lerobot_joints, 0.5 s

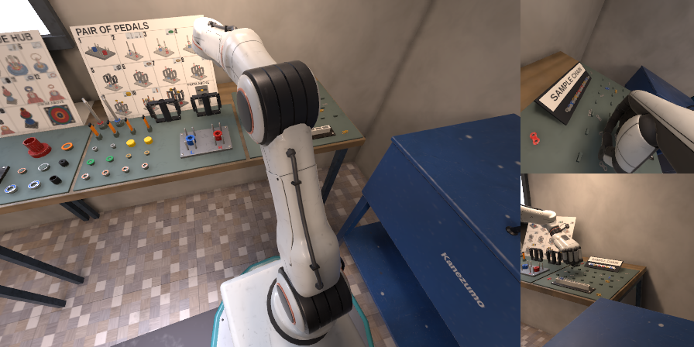R joints -2 28 74 -74 110 79, 660 -138 29, 4 -5 -100, -30 -95 3, 0, tips 25 56 154, 26 75 156, 9 61 100, -14 57 90, -30 56 80. Torso joints 251. Base. Camera 13 110 510, 59 -21 -78, -36 -93 -1
{"j1.pos": -2.2, "j2.pos": 27.8, "j3.pos": 74.3, "j4.pos": -73.8, "j5.pos": 110.3, "j6.pos": 79.2, "grip.pos": 0, "thumb_x.pos": 24.7, "thumb_y.pos": 56.4, "thumb_z.pos": 153.8, "index_x.pos": 26.5, "index_y.pos": 75.1, "index_z.pos": 156.3, "middle_x.pos": 8.8, "middle_y.pos": 61.4, "middle_z.pos": 100.4, "ring_x.pos": -14.0, "ring_y.pos": 56.7, "ring_z.pos": 89.8, "little_x.pos": -29.6, "little_y.pos": 55.7, "little_z.pos": 80.5, "t1.pos": 250.8, "forward.pos": 0.0, "left.pos": 0.0, "turn_left.pos": 0.0}

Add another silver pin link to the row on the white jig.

{"j1.pos": -1.3, "j2.pos": 22.0, "j3.pos": 80.7, "j4.pos": -71.5, "j5.pos": 102.1, "j6.pos": 76.8, "grip.pos": 0, "thumb_x.pos": 24.7, "thumb_y.pos": 58.5, "thumb_z.pos": 152.8, "index_x.pos": 26.6, "index_y.pos": 73.1, "index_z.pos": 155.2, "middle_x.pos": 8.6, "middle_y.pos": 61.4, "middle_z.pos": 100.2, "ring_x.pos": -14.2, "ring_y.pos": 57.4, "ring_z.pos": 90.2, "little_x.pos": -28.8, "little_y.pos": 55.7, "little_z.pos": 80.2, "t1.pos": 250.8, "forward.pos": 0.0, "left.pos": -0.1, "turn_left.pos": 0.0}
